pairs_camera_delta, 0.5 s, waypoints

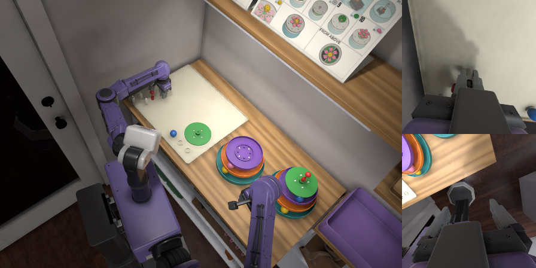R 171 273 1031, -8 53 85, 43 79 -45, 94. L -218 -226 1702, -8 53 85, 64 68 -36, 15. Base. Camera 1367, 8 -53 -84

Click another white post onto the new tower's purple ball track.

R: position x=+0 y=+0 z=+0 | L: position x=+17 y=-9 z=-38 grip=-14
